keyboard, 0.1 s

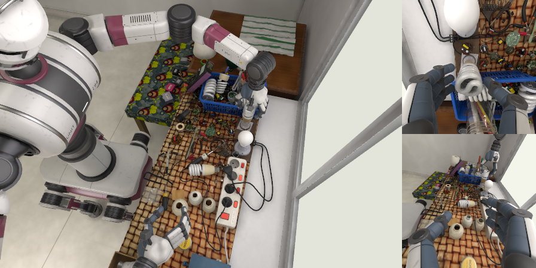R -105 735 135, 33 34 88, 93 -27 -24, 66, tips 0 -42 145, 23 41 147, 0 41 147, -23 41 147. L 177 798 555, 0 100 0, -93 0 36, 56, tips 0 38 145, 23 -35 147, 0 -36 147, -23 -35 147. Camera 947, -2 88 48, 100 2 0

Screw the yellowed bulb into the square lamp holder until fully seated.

L> d1 w1 q11
